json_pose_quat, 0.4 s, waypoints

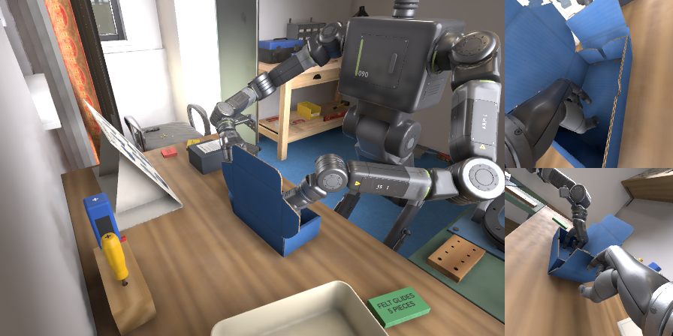R 488 -124 92, 14 45 -88, 25 85 47, 21, tips 16 22 124, 15 73 126, 6 43 74, -10 40 66, -21 39 60. L 492 80 18, 1 0 -100, -68 73 -1, 17, tips 15 -25 125, 15 -70 126, 7 -44 74, -10 -40 66, -21 -39 59. Base. Camera 897 515 553, -50 -70 -51, -82 58 0
{"right": {"position": [0.488, -0.124, 0.092], "rotation": [0.037, 0.138, 0.960, 0.240], "gripper": 0.021, "thumb": [0.016, 0.022, 0.124], "index": [0.015, 0.073, 0.126], "middle": [0.006, 0.043, 0.074], "ring": [-0.010, 0.040, 0.066], "little": [-0.021, 0.039, 0.060]}, "left": {"position": [0.492, 0.080, 0.018], "rotation": [0.004, -0.366, 0.931, -0.002], "gripper": 0.017, "thumb": [0.015, -0.025, 0.125], "index": [0.015, -0.070, 0.126], "middle": [0.007, -0.044, 0.074], "ring": [-0.010, -0.040, 0.066], "little": [-0.021, -0.039, 0.059]}, "base": [0.000, 0.000, 0.000]}

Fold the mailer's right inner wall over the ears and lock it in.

{"right": {"position": [0.495, -0.067, 0.093], "rotation": [0.014, 0.044, 0.971, 0.235], "thumb": [0.015, 0.022, 0.124], "index": [0.014, 0.073, 0.125], "middle": [0.006, 0.044, 0.074]}, "left": {"position": [0.488, 0.083, 0.000], "rotation": [0.002, -0.364, 0.931, 0.000], "gripper": 0.016, "thumb": [0.014, -0.024, 0.125], "index": [0.015, -0.068, 0.125], "middle": [0.006, -0.044, 0.073]}}
